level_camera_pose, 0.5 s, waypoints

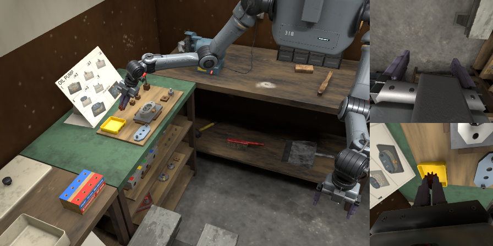R -358 906 1288, -43 90 -6, 83 37 -41, 11. L 444 882 617, 0 100 0, -85 0 52, 94. Base. Camera 1044, -3 63 78, 100 5 0
R411727572457590494583537459011 L611721404500600500415500552094 B500500500

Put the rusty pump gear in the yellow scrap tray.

R398737563439579492574552457000
